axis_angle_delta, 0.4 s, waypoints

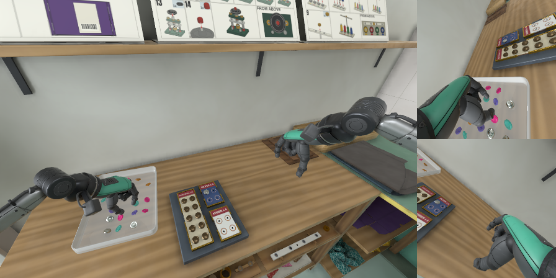R 491 -288 201, 0 -1 -100, 97 26 0, 49, tips 15 3 125, 15 91 125, 6 43 74, -10 40 66, -22 39 60. L 492 209 56, 1 0 -100, -76 65 -1, 13, tips 15 -27 124, 16 -67 125, 7 -43 73, -10 -40 65, -21 -39 59. Base. Head -6 26. Camera 145 -9 522, 83 -9 -54, -10 -99 1

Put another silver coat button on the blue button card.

right position: 0.0 0.0 0.0; rotation: -0.53 0.07 0.84 0.2; gripper: 5.0; thumb: 0.0 0.0 0.0; index: 0.0 0.0 0.0; middle: 0.0 0.0 -0.1; ring: 0.0 0.0 -0.1; little: 0.0 0.0 0.0
left position: -0.8 6.3 -0.9; rotation: 0.02 0.09 -1.00 5.1; gripper: 1.2; thumb: 0.0 -0.1 0.0; index: 0.0 0.0 0.0; middle: 0.0 0.0 0.0; ring: 0.0 0.1 -0.1; little: 0.0 -0.1 -0.1
base: 0.0 0.0 0.0
